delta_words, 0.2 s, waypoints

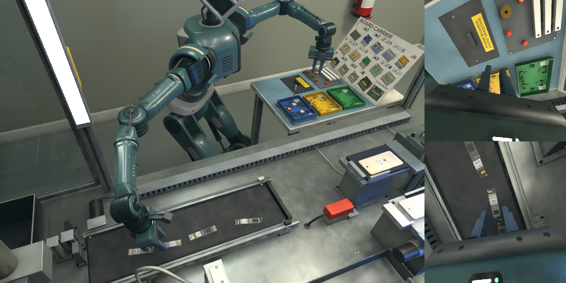R -160 861 460, 33 94 7, 20 0 -98, 32. L 516 808 1348, 0 100 -1, 98 0 -22, 20. Base. Camera 894, -1 69 72, 100 1 0

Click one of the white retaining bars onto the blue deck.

R right 0 L right 29 down 11 away 37 ccw 9 B500500500
